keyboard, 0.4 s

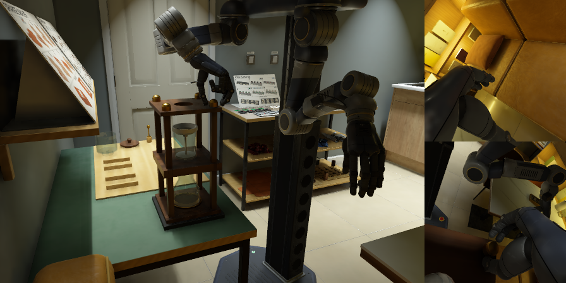R 6 163 865, 1 100 0, 100 -1 5, 33, tips 15 23 124, 23 71 125, 6 71 125, -10 40 66, -21 39 59. L 333 311 653, 0 100 0, 21 0 98, 96, tips 15 12 123, 21 -106 124, 4 -106 125, -13 -107 122, -28 -104 102. Base. Camera 547, 0 32 95, 100 0 0

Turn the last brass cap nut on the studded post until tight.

R> a1 w1 x5 thumb 0 3 0 index 0 -4 0 middle 0 -4 0 L> w1
